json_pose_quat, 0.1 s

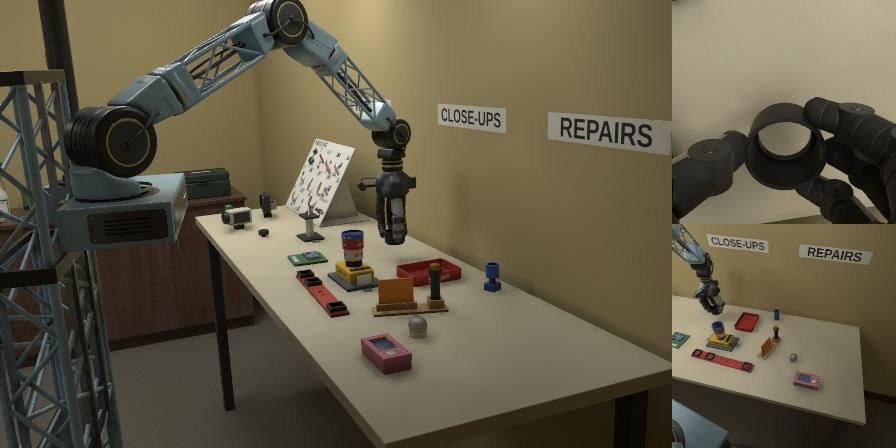R 721 463 86, 0 0 -100, 4 100 0, 51, tips 0 -37 175, 30 22 177, 0 38 177, -30 19 177. Base. Camera 308 -1366 564, 13 96 -23, 99 -15 -6
{"arm": {"position": [0.721, 0.463, 0.086], "rotation": [0.000, 0.022, 1.000, 0.000], "gripper": 0.051, "thumb": [0.000, -0.037, 0.175], "index": [0.030, 0.022, 0.177], "middle": [0.000, 0.038, 0.177], "ring": [-0.030, 0.019, 0.177]}, "base": [0.000, 0.000, 0.000]}

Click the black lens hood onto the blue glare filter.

{"arm": {"position": [0.708, 0.450, 0.143], "rotation": [-0.004, -0.069, 0.998, 0.000], "gripper": 0.036, "thumb": [0.000, -0.005, 0.164], "index": [0.030, 0.003, 0.171], "middle": [0.000, 0.020, 0.173], "ring": [-0.030, 0.003, 0.171]}}
